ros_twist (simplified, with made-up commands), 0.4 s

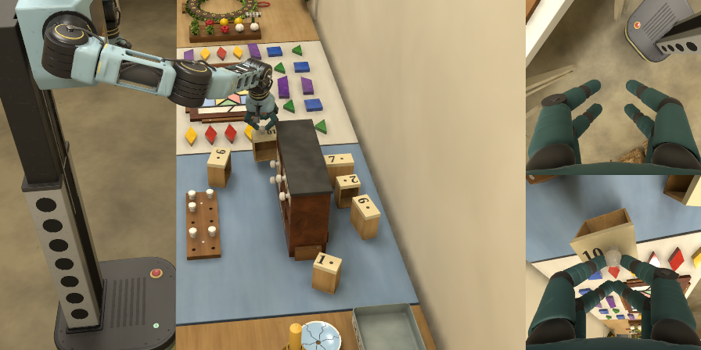R 538 37 151, 11 29 -95, -97 26 -3, 14, tips 18 -15 130, 19 15 131, -19 5 127, -19 -5 127. L 91 424 135, 7 -7 -99, -72 -70 0, 30, tips 19 23 131, 19 -23 131, -19 -23 131, -19 23 131. Base. Camera 345 -1480 1215, 10 76 -64, 99 -13 0

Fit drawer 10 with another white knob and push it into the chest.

right_twist: {linear: {x: -0.055, y: -0.080, z: 0.068}, angular: {x: 0.57, y: -0.24, z: -0.82}}
right_gripper: {position: 0.000}
right_thumb: {thumb_x: 0.000, thumb_y: 0.000, thumb_z: 0.000}
right_index: {index_x: 0.000, index_y: 0.003, index_z: 0.001}
right_middle: {middle_x: 0.000, middle_y: 0.003, middle_z: 0.000}
right_ring: {ring_x: 0.000, ring_y: -0.003, ring_z: 0.000}
left_twist: {linear: {x: 0.000, y: 0.000, z: 0.000}, angular: {x: 0.00, y: 0.00, z: 0.00}}
left_gripper: {position: 0.031}
left_thumb: {thumb_x: 0.000, thumb_y: 0.000, thumb_z: 0.000}
left_index: {index_x: 0.000, index_y: 0.000, index_z: 0.000}
left_middle: {middle_x: 0.000, middle_y: 0.000, middle_z: 0.000}
left_ring: {ring_x: 0.000, ring_y: 0.000, ring_z: 0.000}
cmd_vel: {linear: {x: 0.000, y: 0.000}, angular: {z: 0.000}}
